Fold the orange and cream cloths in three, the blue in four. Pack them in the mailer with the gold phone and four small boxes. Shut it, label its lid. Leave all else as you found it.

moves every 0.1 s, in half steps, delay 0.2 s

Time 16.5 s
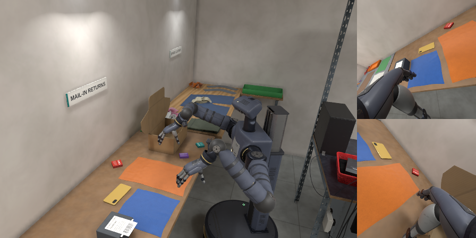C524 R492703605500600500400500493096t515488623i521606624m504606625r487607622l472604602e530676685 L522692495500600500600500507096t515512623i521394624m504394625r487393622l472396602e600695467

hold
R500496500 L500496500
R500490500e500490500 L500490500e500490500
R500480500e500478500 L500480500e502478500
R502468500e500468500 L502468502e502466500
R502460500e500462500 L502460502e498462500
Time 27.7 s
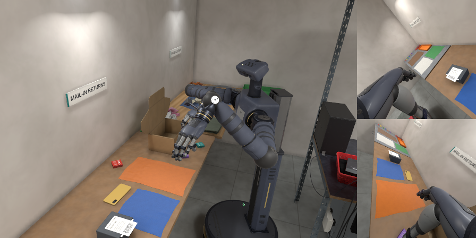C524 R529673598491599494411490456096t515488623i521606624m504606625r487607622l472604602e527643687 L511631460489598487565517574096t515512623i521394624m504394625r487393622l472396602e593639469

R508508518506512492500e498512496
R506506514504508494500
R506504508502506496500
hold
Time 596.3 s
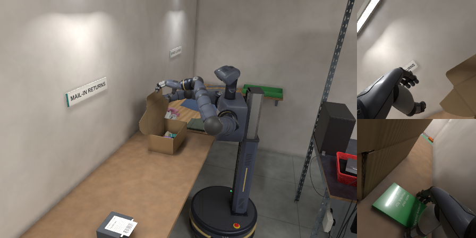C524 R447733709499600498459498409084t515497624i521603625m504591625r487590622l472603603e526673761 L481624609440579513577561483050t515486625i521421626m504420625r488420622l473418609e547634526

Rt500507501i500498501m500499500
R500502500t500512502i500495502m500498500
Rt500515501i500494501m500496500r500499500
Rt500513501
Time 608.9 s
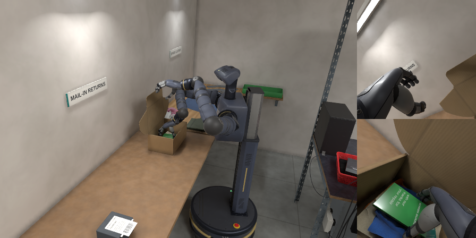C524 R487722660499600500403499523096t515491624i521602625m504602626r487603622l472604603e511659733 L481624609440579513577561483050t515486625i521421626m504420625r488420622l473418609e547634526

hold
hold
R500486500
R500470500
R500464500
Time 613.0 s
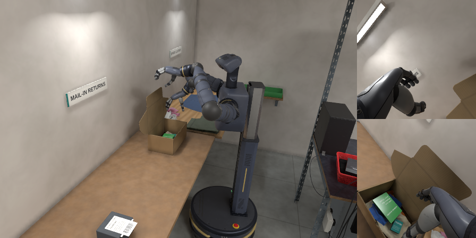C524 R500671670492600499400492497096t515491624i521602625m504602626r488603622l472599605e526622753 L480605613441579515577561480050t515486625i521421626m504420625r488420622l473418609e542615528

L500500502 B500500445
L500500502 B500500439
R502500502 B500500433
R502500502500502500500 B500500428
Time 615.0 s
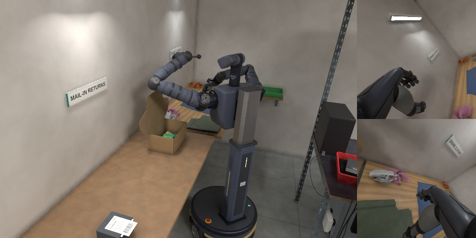C524 R567671748495600507447492584096t515491624i521602625m504602626r488603622l472599605e652622768 L508605736482579558523561424050t515486625i521421626m504420625r488420622l473418609e467615641

R498500498 B500500484
L498500496 B500500492
R498500498500498500500 B494500499
B482500501
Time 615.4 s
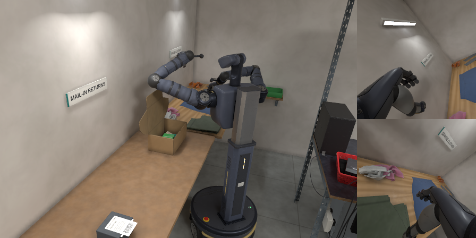C524 R573671750496600507453492588096t515491624i521602625m504602626r488603622l472599605e658622765 L513605742486579559517561423050t515486625i521421626m504420625r488420622l473418609e466615648

B467500501
R506494490502500500500 B455500501
B446500501
B442500500
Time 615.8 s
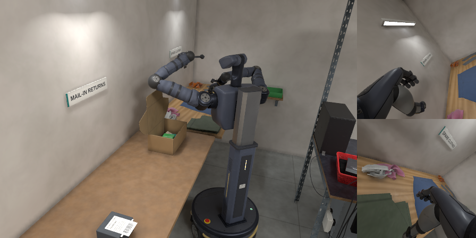C524 R576672742496600507452492587096t515491624i521602625m504602626r488603622l472599605e662622753 L516606734487580559517561422050t515486625i521421626m504420625r488420622l473418609e470615636

L500500500 B441500500
B446500500
B454500500
B466500500
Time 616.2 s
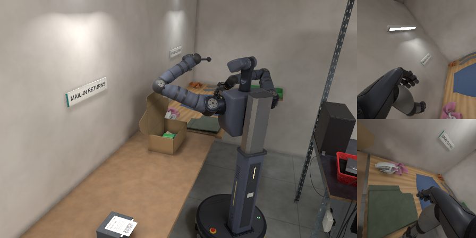C524 R585671717496600507452491587096t515491624i521602625m504602626r488603622l472599605e671622730 L525605709486579560517561423050t515486625i521421626m504420625r488420622l473418609e479615612

B479500500
B493500502
R496504508 B500500508
B501500518
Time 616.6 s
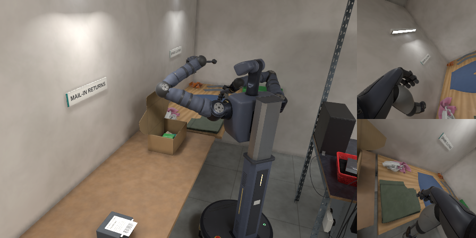C524 R590671704495600508452491587096t515491624i521602625m504602626r488603622l472599605e674622721 L530604696486579560517561423050t515486625i521421626m504420625r488420622l473418609e483615602

B500500530
L500496490 B500500540
R498498494 B500500549
L498500498 B500500557
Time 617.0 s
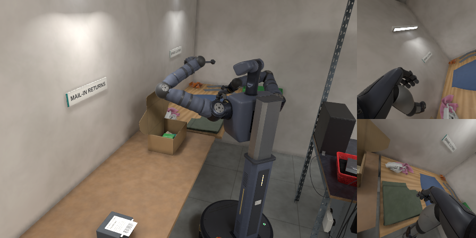C524 R583671704495600507446492584096t515491624i521602625m504602626r488603622l472599605e665622725 L524605692483579558522561424050t515486625i521421626m504420625r488420622l473418609e483615592

B500500565
L498500500 B500500570
B500500575
R500498496 B500500578
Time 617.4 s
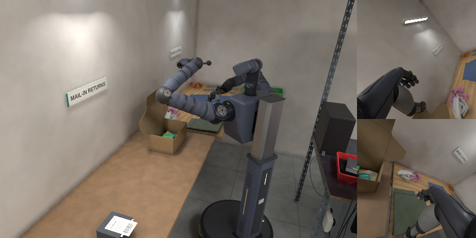C524 R566671696494600506432492573096t515491624i521602625m504602626r488603622l472599605e641622732 L510605673472579554536561429050t515486625i521421626m504420625r488420622l473418609e488615566

B500500580
B500500579
B500500578
L502500500 B500500575
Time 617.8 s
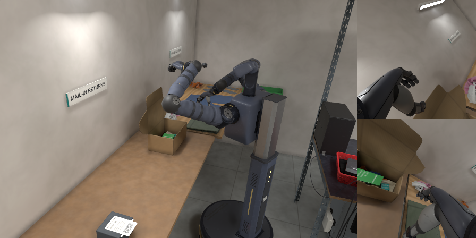C524 R546671681493600505417492555096t515491624i521602625m504602626r488603622l472599605e610622733 L497605645461579546551561440050t515486625i521421626m504420625r488420622l473418609e501615537

B500500571
B500500565
B500500558
B500500549
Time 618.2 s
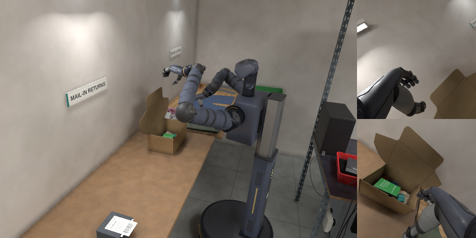C524 R533671665492600503408492538096t515491624i521602625m504602626r488603622l472599605e589622730 L492605621452579538562561451050t515486625i521421626m504420625r488420622l473418609e515616518

R502500502 B500500540
B500500530
L500500504 B500500520
R500500504 B500500509
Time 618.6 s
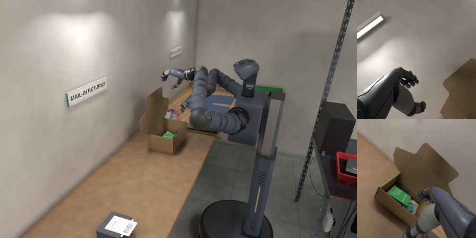C524 R525671651492600502403491523096t515491624i521602625m504602626r488603622l472599605e571622724 L491605601447579530569561461050t515486625i521421626m504420625r488420622l473418609e529616503

L500500504
hold
hold
hold
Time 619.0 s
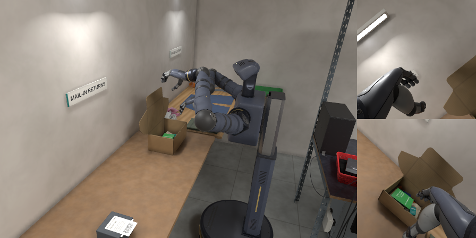C524 R523671648492600502402491519096t515491624i521602625m504602626r488603622l472599605e566622723 L491605597446579528570561464050t515486625i521421626m504420625r488420622l473418609e533615500

hold
R482474512500502500500t500502500i500499500r500498500l500501499 L484512512500498492500
R466450525500504498500t500507502i500497501m500499500r500496500l500499500 L467524527500498484500
R459438529t500503500i500497500m500498500r500498500 L459530533500498482500
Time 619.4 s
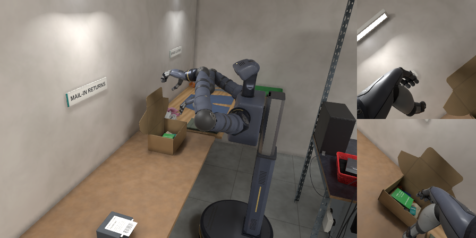C524 R523671648492600502402492519096t515491624i521602625m504602626r488603622l472599605e567622723 L491605597446579528571561464050t515486625i521421626m504420625r488420622l473418609e532615501

R457440529500502498500t500503501i500499501m500500499r500495500l499500500 L459530531502498482500
R459440527500504498500t500505501i500497501m500499500 L461528529502498482500
R461440527t499503500i500497500m500496500r500496500l499500500 L461528527502498482500
R461438527500504500500t499501499i500497499m500495500r500497500 L461528529502496484500
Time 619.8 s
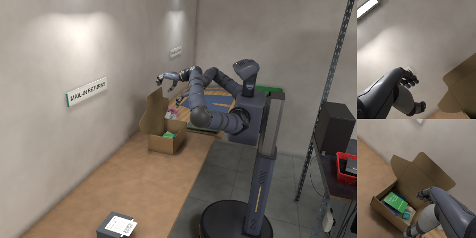C524 R514658655494600502403493522090t516496625i521599626m504601625r488598622l473595607e570618724 L483612604458586527579550465050t515486625i521421626m504420625r488420622l473418609e527614507

R459440529500504500500i501496499m500495500r500496500l500499500e506476492 L461528531502496484500e481490530
R459440529500504500500t500500499i501499499m500495500 L461528531500498482500
R461442527500504498500t500503500i500496500m500495500r500496500l499500500 L461528529500498482500
R458456525498504498500t500504500i500496500m500495500l499501500 L457540531502498480500
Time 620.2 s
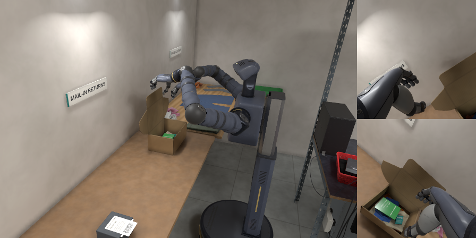C524 R505645661494600502403494525082t515498625i521594626m504596625r488594622l473591608e571614723 L474618610469591527586539467050t515486625i521421626m504420625r488420622l473418609e522612514

R454472525498504498500t500504500i500495500m500495500r500496500l499500500 L455552533504500480500
R453480527500506498500t500504500i500496500m500495500 L453558535506500480500
R453480527500506498500t500504500i500496500m500495500r500496500l500497500 L451556537506500478500
R455478527500504496500t500504500i500496500 L451556537504500478500e473514541
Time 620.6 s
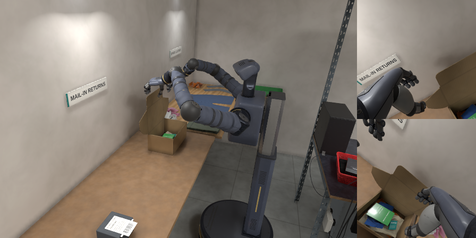C524 R497636666496600501404496527074t515502625i521590626m504591625r488590622l472591609e570612721 L467626616481594528591528468050t515486625i521421626m504420625r488420622l473418609e517614520

R455478527500504496500t500504500i500496500m500496500r500496500l500497500 L453556537504500480500e475514543
R455478527500504498500t500504500i500497500l500498500 L455556535504500480500
R455480527498504500500t500504500i500496500m500496500r500495500l500497500 L455558535504500480500
R452490525500504500500t500504500m500497500e486494478 L467556529504500486500
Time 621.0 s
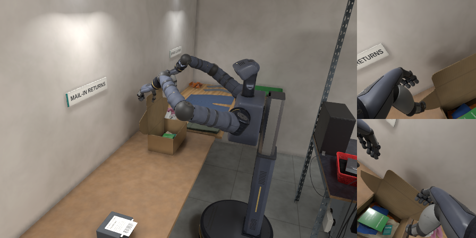C524 R486631672500600501405500531063t515507625i521585626m504585625r488586622l472587609e565611715 L455640625499595531594512469050t515486625i521421626m504420625r488420622l473418609e510619532

R450502523500502500500t500504500i500496500m500496500r500496500l500496500 L482552522502502492500
R452504521t500504500i500497500 L490548518500502494500
R456508519t500501500i500499500m500499500 L492548518500502494500
R470522513t500505500i500497500m500498500 L494546514
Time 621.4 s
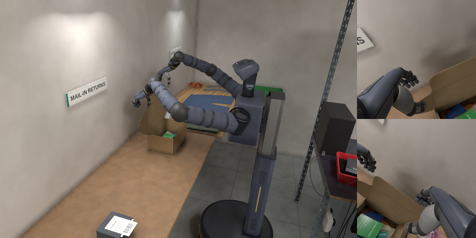C524 R477630677500600500406500533056t515511625i521581626m504581625r488582622l473584609e562611712 L450651631508594532595503468050t515486625i521421626m504420625r488420622l473418609e506623537

R488534506t500502500i500499500m500499500 L496542508e496512502
R498538500t500504500i500497500m500498500 L500538504e498510498
R502538500t500499500i500501500m500501500 L502536504e498512498
R502540500t500499500m500501500 L500538504
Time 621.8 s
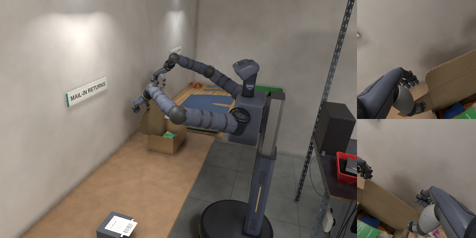C524 R470634680500600500406500533049t515515625i521579626m504579625r488580622l472582609e559614710 L448661634511594532594500467050t515486625i521421626m504420625r488420622l473418609e505627539

R498538500m500501500 L500538504
R498524500 L500524502
hold
hold
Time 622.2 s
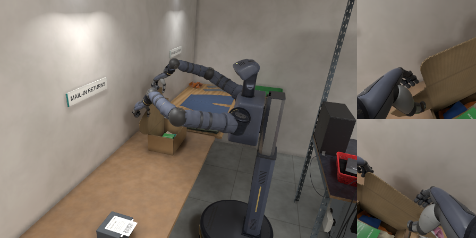C524 R470643680500600500406500533050t515514625i521579626m504580625r488580622l472582609e559618713 L448669635511594532594500467050t515486625i521421626m504420625r488420622l473418609e504630539

hold
L500498500
hold
R504500500 L498500504
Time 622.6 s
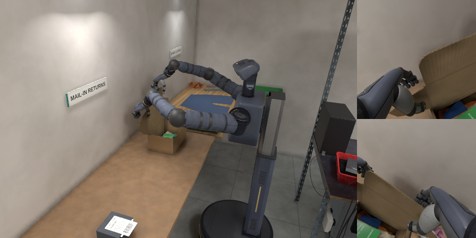C524 R470643680500600500406500533050t515514625i521579626m504580625r488580622l472582609e559618713 L449670635511594532594500467050t515486625i521421626m504420625r488420622l473418609e504631539

R512500498 L496498508
R520500496 L496498510
R520500494 L496498510
R522500494 L496500508
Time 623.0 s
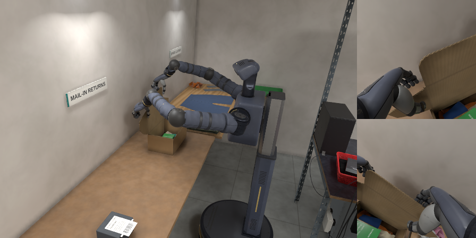C524 R471644680500600500406500533050t515514625i521579626m504580625r488580622l472582609e560618714 L448670635511594532594500467050t515486625i521421626m504420625r488420622l473418609e504631540

R526498491e514492512
R528500489
R530502489i500499500m500499500
R528504489 Lt500496500
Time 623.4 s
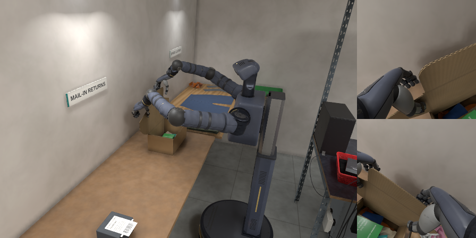C524 R477644678500600500406500533051t515514625i521580626m504580626r488580622l472582609e563617717 L447670637511594532594500467053t515488625i521421626m504420625r488420622l473418609e503631542

R526508489i500498500
R526512491m500498500 Lt500494500
R526518491 Lt500493499
R524520492i500497500 Lt500492499
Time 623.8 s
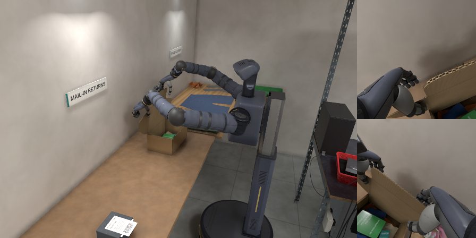C524 R482644676499600500406499533051t515514625i521581626m504581626r488580622l472582609e566618720 L448670637511594532594500467055t515490625i521421626m504420625r488420622l473418609e503631542

R522522492 Lt500491499
R516520494i500496499m500498499 Lt500491499
Lt500491499
Lt500491499
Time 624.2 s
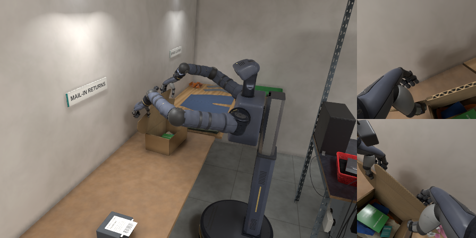C524 R487648674499600500406499533051t515514625i521581626m504580626r488580622l472582609e567619722 L448670637511594532594500467053t515488624i521421626m504420625r488420622l473418609e503631542

hold
Ri500496500m499500500 Lt499493500
hold
Rm500501501
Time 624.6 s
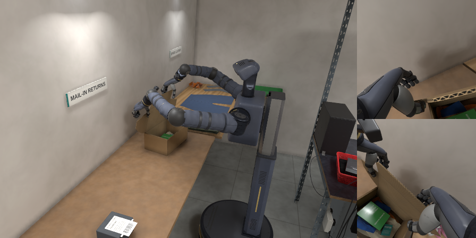C524 R488649674499600500406499533050t515514625i521580625m504578625r488580622l472582609e567619722 L447670637511594532594500467049t516485624i521421626m504420625r488420622l473418609e503631542

R494500502500502498500i500496501 L494500492498500500500t499495500
R484496506500504498500 L488504482494504502500
R474492509500506498500 L481508474490506504500t499497500
R470492509500508498500i500498500 L481510472488506506500
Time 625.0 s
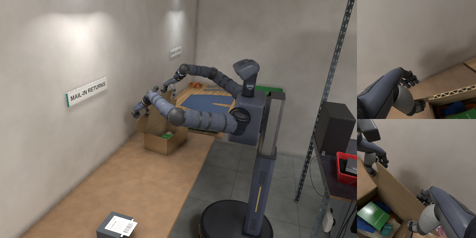C524 R486648675500600500406500534049t515514625i521578626m504579626r488580622l472582609e566619721 L447671636511595530594500466047t515482624i521421626m504420625r488420622l473418609e503631541

R472490509502508500500e488488480 L481510474488508506500t500501500
R474488507502506500500e488486480 L483508474490508506500t501504500
R474488509500506500500i500501500 L487508474490506506500t501505500
R474494509500508500500 L489512474490506508500
